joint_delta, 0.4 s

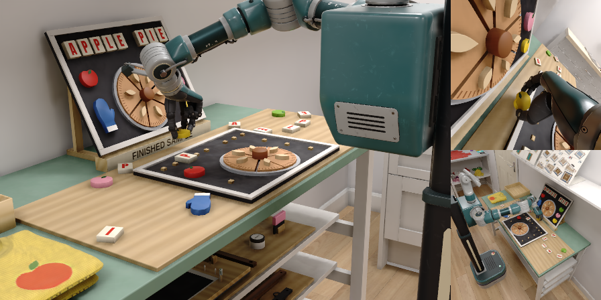R joints 100 18 -123 71 -100 92 -47, 641 -169 63, 0 -4 -100, 14 -99 4, 41, tips 15 16 124, 24 72 126, 6 72 125, -10 40 60, -21 40 55. Torso joints 629. Base. Camera -315 965 480, 56 -77 -30, -81 -58 -2

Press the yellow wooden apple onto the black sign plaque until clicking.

R573648477769493533624485t501521496i498489498m500490497r500500498l500501497 B500500500
